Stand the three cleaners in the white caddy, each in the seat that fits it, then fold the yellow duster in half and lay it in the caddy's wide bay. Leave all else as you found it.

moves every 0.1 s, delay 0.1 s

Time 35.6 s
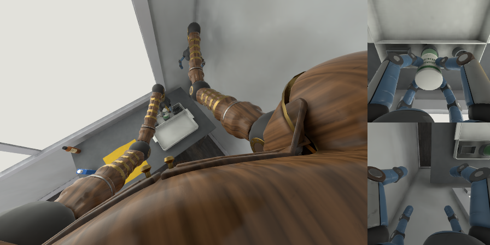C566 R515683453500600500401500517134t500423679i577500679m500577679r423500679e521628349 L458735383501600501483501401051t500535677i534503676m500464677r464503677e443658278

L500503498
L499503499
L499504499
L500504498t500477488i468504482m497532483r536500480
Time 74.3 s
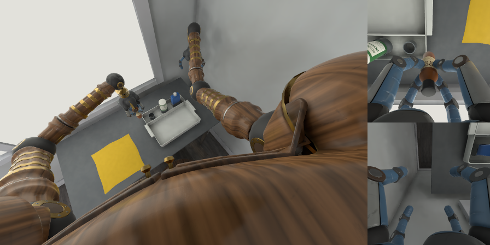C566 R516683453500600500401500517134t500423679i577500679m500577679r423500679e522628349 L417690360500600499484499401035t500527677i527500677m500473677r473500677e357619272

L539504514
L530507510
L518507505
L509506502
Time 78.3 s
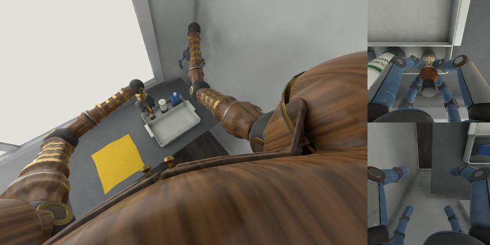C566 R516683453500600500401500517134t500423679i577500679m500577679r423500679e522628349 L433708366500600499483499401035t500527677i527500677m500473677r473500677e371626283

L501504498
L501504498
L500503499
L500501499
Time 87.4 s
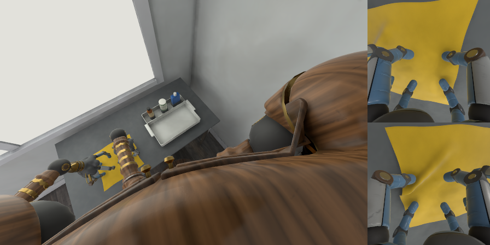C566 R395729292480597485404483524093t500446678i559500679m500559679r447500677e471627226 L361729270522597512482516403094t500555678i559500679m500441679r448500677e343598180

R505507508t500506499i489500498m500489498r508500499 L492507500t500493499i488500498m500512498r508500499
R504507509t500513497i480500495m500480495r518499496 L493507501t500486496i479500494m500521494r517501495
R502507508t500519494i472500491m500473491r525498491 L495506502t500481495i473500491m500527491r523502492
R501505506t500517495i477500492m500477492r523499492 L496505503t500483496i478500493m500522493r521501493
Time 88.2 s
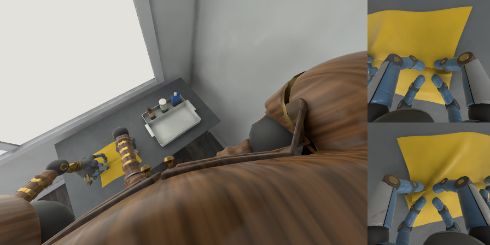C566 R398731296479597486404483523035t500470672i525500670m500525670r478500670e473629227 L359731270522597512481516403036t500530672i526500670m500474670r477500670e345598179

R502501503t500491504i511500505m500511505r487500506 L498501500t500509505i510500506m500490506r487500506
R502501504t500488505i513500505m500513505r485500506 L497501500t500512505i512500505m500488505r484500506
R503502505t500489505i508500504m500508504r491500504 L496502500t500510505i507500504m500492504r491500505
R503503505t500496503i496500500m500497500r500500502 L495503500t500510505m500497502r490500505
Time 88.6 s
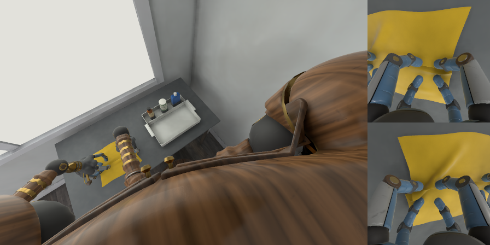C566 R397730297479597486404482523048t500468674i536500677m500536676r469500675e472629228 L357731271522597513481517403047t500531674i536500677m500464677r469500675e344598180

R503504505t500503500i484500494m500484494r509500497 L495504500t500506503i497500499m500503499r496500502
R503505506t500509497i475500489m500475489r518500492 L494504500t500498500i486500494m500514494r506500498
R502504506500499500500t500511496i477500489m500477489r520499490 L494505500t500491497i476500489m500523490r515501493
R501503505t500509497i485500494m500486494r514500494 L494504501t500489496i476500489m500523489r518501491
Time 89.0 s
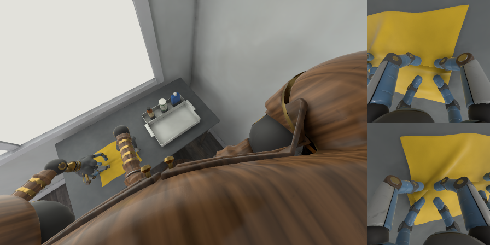C566 R398731298479597486404483523034t500472674i525500673m500525673r476500673e471629230 L356730271522597512482517403047t500531675i535500677m500465677r470499675e343598181

R501501503t500506498m500493498r508500497e497498503 L496503502t500491497i484500493m500516493r515501493
R502500503t500505500i496500500m500496501r505500500 L498501501t500494498m500509497r509500497
R502500503i496500499m500496500r505500499 L499500501t500496500i496500500m500504500
R503500503t500505499i494499498m500494498r506500498 L499500501500500500500t500496500i497500500m500504500r504500500
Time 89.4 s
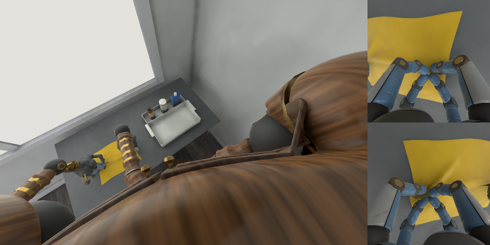C566 R399732300479597485404483522013t500480671i513501668m500513668r488500668e472629231 L355732271522597512481517403013t500519670i512500667m500487667r488500667e344599181

R502501503t500506498i493499498m500493497r508499497 L498500501t500496500i496499500m500504499r505500499
R502502503t500506498m500492497r508499496 L498501501t500495499i495499498m500506498r506500498
R502502503t500506498i493499497r509499495 L497501501t500495499i494499498m500506498r507500498
R502502503t500506498i493499497m500491496r510499495 L496501501t500494498i494499497m500507497r507501497
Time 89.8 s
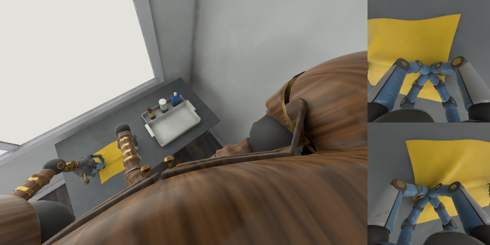C566 R399732301479597485404483522010t500483672i511501669m500512670r489501670e471629232 L353732271523597512481517403010t500517672i511501669m500488669r489499669e343599182

R502502503t500506498i492499497m500490495 L496502501i493499498m500508497r508501497
R502502504500500499500t500506498i491499496 L496502501500500500500t500494498i493499497m500509496r509501496
R502503505t500507497i490499495m500489494r512499493 L495502500t500494497
R503503506500500500500 L495503500t500493497i492499496m499510495r509502495
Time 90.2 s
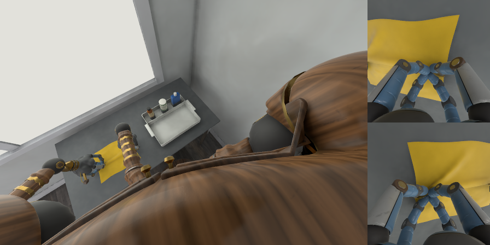C566 R398732302479597485404483523008t500484673i510501671m500512671r489501671e470629233 L352732272523597512482517403008t500516672i509501670m501488671r490498670e343599183

R503503506t500507497i490499494m500488493 L494503501t500492496m499511494r510502494
Ri489499494r513499493
Li491499495m499512493
Rt500508496m500487492 Lr511503494
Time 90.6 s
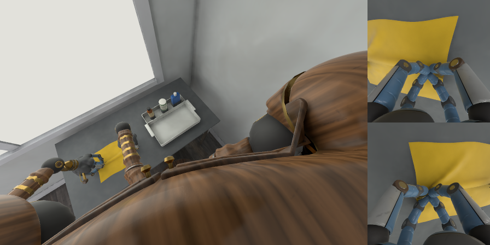C566 R398732303479597484404483523007t500485673i510502671m500512672r489501672e470629234 L351732272523596512482516403007t500515673i509501670m501488671r490497670e342599183

Ri488498493r514499492
Rm500486492 Lt500492496
hold
Li491499494
Rt500509496 Lm499513493
Lt500492496
Ri487498492m500486491
Rt500509495m500485491r515498490 Li490499494r512503493
Lt500491495
R502503505 L496502500
R502502505 Li490499494m499514492
R503501504 L497501500
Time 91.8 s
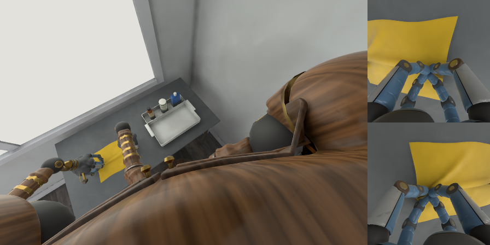C566 R398731303479597484404483523007t500485674i510502672m500512673r489502673e470629234 L351731272523596512482516403007t500514674i509501671m501488672r490497671e342599183

R503500503 L497500499
R503499502 L498499499i489499494r513503493
R503498502 L498498499
R503498501t500510495 L499498498t500491495m498514491
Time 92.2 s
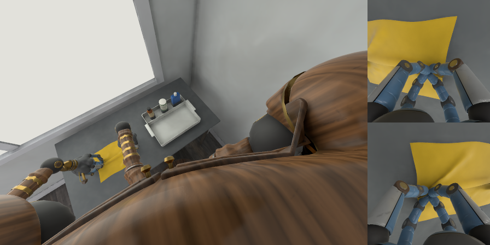C566 R399731303479597484404483523007t500485674i510502672m500512673r489502673e470629233 L351731272523597512481517403006t500514674i508502671m502488673r490497672e343598182

R503497500 L500497498i490498493m498515491r513503492
R503497500i487499492m500485491 Lt500490495
Rt500510494i486499492m500484491r516498490 L500498499i489498493
Lr514503491
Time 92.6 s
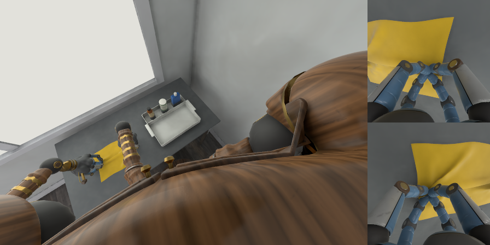C566 R399730303479597485404483523006t500485675i510501672m500512673r489502673e471629233 L351730272523597512481517403006t500514675i507502671m502488673r490497672e343598182

Lt500489494m498516490
Rt500511494i486499491m501484490r517499490 L501499499
Li489498493r515503491
Rr517499489
Rt500512493m500483489
R501498500t500510495i488499493m500486492r515499491 L501498499t500489493
R501496500t500507496i491499495m500489494r512499493 L501496499m498517489
R502494499i493499496m500491495r510499494 L501494500
R502492499t500503499i498499500m500496499r505499498 L501492500t500493496i495498497m498510494r509503495
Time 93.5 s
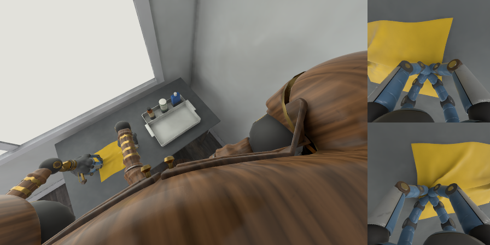C566 R399729303479597485404483523007t500485676i509501673m500512674r489501674e471629233 L351730272523597512481517403006t500514675i507502671m502488674r491497673e343597181

R501489500m500496498 L500489499t500498500i502498502m498503499r502503500
R501486499 L500485499e496489500
R501483499t500504498i496501498m500494497r506499497e494491496 L502482500t500497499i501498501m498504498
R501481500t500505498 L502481500t500496498i499499500m498506497r504502498
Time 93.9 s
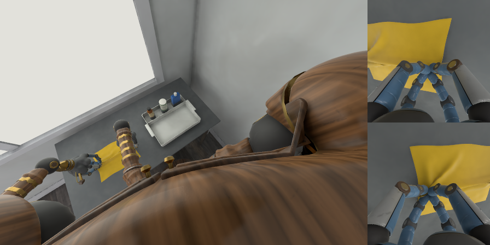C566 R400725303479597485404483523008t500484677i510499674m500513675r489501675e470627231 L351725272523597512481517403009t500515677i509501673m502487675r490498674e342594180

R501481499 L501481499
R502484499r507499497 L502483499
R501488500m500493497 L502488500
Ri496501498 L501495500
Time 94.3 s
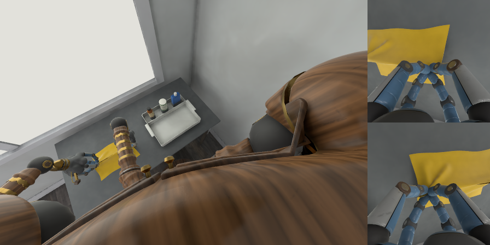C566 R400717303479597485404483523008t500485677i510499674m500513675r489501676e469624228 L351717272523597512481517403009t500515677i509502673m502487675r490498674e342588179

Rt500505497
Ri495501498m499493496r507499496
hold
R502498499 L501498499
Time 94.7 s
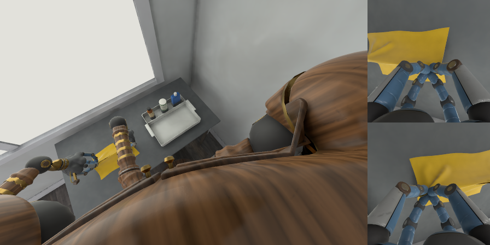C566 R399716303480597485404483523008t500485677i509499674m500512676r489501676e469624228 L351716272523597512481517403009t500515677i509502673m502487675r490498674e341587178

R502491499t500506497 L501491499
R501483499 L501483500
R501473500e493488496 L502473499
R502464500m500492496r508499496e492484494 L501464499
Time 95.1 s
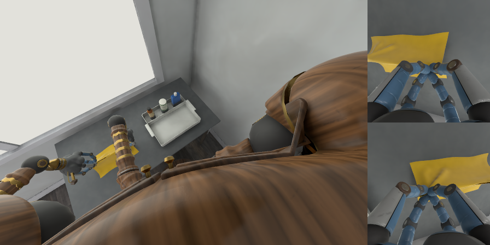C566 R399711303479597485404483523008t500485677i509499675m500512676r489501676e468623227 L351711272523597512481517403009t500515677i509502673m502487675r490498674e341585178

R502457500t500507496i494501496m500491495r509499495e491482493 L502456500t500495497i497498499m498507497r506502498
R503453501t500509495i491501495m500488493r512499493e491482494 L504452502t500493496i494498497m498510495r508502496
R510454507t500511494i489501493m500486491r515499491e491484498 L509453507t500491495i492498495m498513493r511502494
R518458515t500512493i486501491m500483490r517499489e491486502 L517458514t500488494i489498494m498515491r514502492
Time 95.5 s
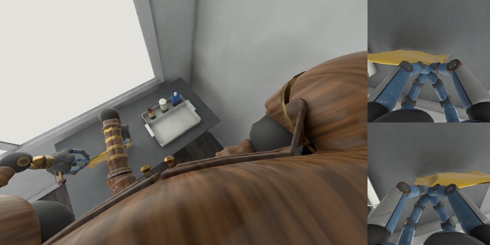C566 R400692304479597485404483523007t500485677i509499674m500512676r489501676e465615224 L352692273522597512481517403008t500515677i508502673m502487675r490498674e341573174

R526470523502500500500t500514492i484501490m499481488r519499487 L527470522501500501500t500487492i488498492m498517489r516502490
R533483529504499499500t500515490i482501488m499479486r522498485 L535482529502500503500t500485491i486498491m498520487r519503488
R538493532504499499500e501511511 L538492532502500504500i486498490e488506527
R539499533504500500500m500479486e501511513 L539498532502499504500i486498491e488512532
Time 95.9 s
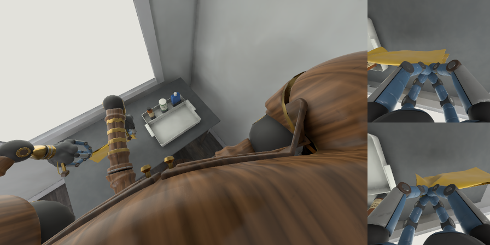C566 R412680315479597489404482521006t500486677i508499674m500511676r490502676e463614225 L364680283519597514481518403006t500514677i506502672m502488675r490497674e338567179

R538501533504500500500t500514492i485501490m500481488r520498487e502513515 L539500531502499503500t500486492i489498493m498517489r517503489
R538501532504500499500t500508495i492501495m500489493r512498493e502514517 L540500531502500503500t500489494i492498496m498514492r513503492
R538501531504500499500t500505497i496501498m500493496r508498496e502514518 L539500531502500504500t500491495i495498497m498511494r510503494
R539501532504500500500e502514520 L539501531502499504500t500495497i500498500m498507497r505503497
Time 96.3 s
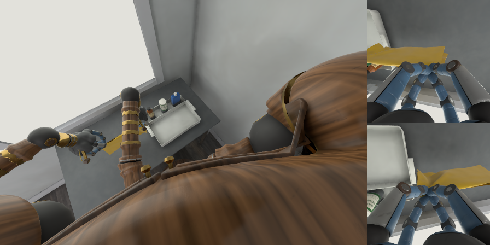C566 R428681329479598494404481520006t500485677i508499674m500511676r489501676e464619231 L380681297514598516481519404007t500514677i506502672m502488676r490497675e333574194

R539501532504499500500e502514522 L539501531502499503500t500494497i499498500r506503497
R539501532504499500500e502513523 L540500531502500503500
R538501532504500500500e502513524 L539500531502500504500
R538501532504500500500e503513526 L539500531502499504500
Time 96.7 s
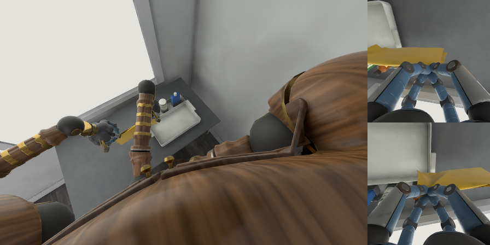C566 R445681344479598500404479518007t500485677i509499675m500512676r489501676e465626239 L397682311509598519481520404008t500514678i506502673m502487676r490497675e331585215

R538501532504500500500e503513527 L539500531502499504500
R539500532504500500500e504512528 L539500531502499504500i498498499
R539501532504500500500e505512529 L539501531502499503500t500492496i497498499m498510495r508503496
R539501532504500500500e506511530 L539500532502500503500t500490495i494498497m498512493r511503494
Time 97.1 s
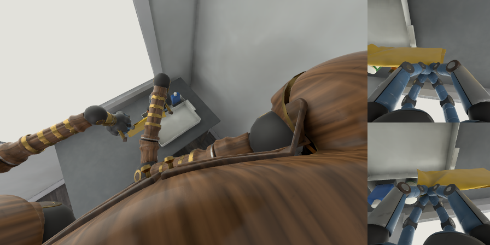C566 R461682358479598505404478516007t500485677i509499675m500512676r489501676e467631251 L413682325503598521481522404008t500514678i506502673m502487677r490497675e334595239

R538501532504501500500e506511531 L539501531502500504500t500488493i492498495m498515491r514503492
R538500531504501500500e507510531 L539501531502499504500t500486492i489498493m498518489r517503490
R538500531505500500500e509510532 L539501531502499504500t500485491i486498491m498521487r519503488
R538501531505500500500e509509532 L538500530502499503500t500483489i484498489m498523485r521503486
